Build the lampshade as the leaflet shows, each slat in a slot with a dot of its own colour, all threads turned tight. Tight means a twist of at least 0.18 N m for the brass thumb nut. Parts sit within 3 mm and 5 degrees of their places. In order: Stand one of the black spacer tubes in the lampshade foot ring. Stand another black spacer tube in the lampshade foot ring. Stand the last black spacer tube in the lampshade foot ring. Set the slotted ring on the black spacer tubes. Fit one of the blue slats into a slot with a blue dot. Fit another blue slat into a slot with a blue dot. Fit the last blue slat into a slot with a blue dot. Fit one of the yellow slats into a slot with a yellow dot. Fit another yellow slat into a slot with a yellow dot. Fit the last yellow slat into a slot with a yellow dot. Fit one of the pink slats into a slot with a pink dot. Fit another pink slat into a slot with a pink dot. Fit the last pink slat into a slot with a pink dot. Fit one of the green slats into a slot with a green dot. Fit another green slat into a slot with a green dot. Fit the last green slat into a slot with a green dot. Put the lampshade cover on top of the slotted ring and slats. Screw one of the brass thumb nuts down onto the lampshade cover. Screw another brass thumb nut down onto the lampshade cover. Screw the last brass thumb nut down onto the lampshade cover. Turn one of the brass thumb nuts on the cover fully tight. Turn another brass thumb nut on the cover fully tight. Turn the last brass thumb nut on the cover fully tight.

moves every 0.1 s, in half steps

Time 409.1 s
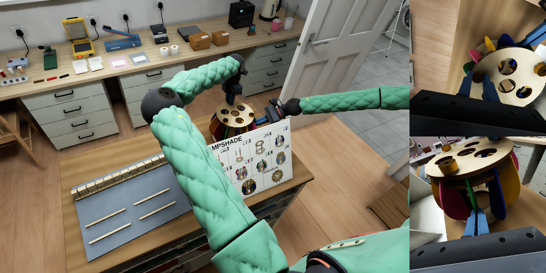C549 R567717463414550490488501599003e714629416 L536695480500600500548500412024e472609372

L498496496502544499500e514520511
L498496496500588500500
L498496496501612502500e515530513
L498496496502616499500
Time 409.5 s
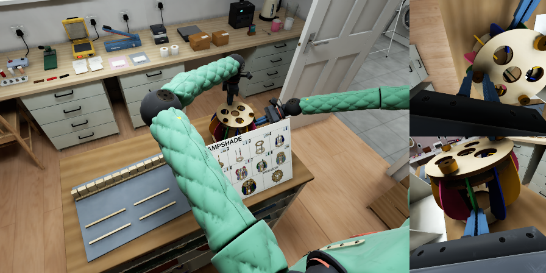C549 R567717463414550490488501599003e714629416 L536695480500600500498500400023e471611372

L498496496502614499500e511528510
L498496496500614500500
L499496498501614502500e516526510
L499496498503614501500
